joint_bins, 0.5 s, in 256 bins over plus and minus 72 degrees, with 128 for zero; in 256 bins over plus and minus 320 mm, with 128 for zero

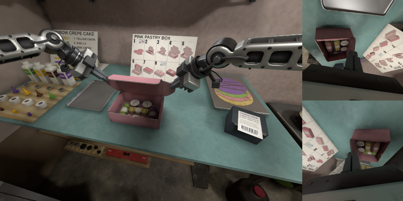R joints 109 29 -111 96 -81 39 -30, 529 -1 171, 35 52 -78, -92 2 -40, 2. L joints 110 66 -112 88 -56 57 -85, 530 300 172, 34 -52 -78, 92 1 40, 2. Torso joints 357. Base. Camera 123 15 438, 74 14 -66, 18 -98 0

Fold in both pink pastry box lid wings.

128 128 126 150 67 132 237 0 136 143 118 158 97 101 203 0 128 128 128 128
